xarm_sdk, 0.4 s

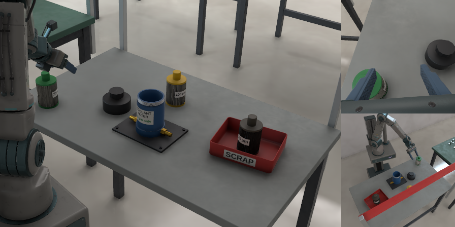R 422 356 168, 66 25 -71, 35 -94 0, 75. Camera -358 -928 959, 59 59 -55, 72 -69 4
arm.set_servo_cartesian([422.3, 356.1, 168.3, 179.9, -44.7, 20.6])
arm.set_gripper_position(577)

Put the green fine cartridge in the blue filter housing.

arm.set_servo_cartesian([416.4, 364.4, 168.1, 180.4, -45.1, 23.2])
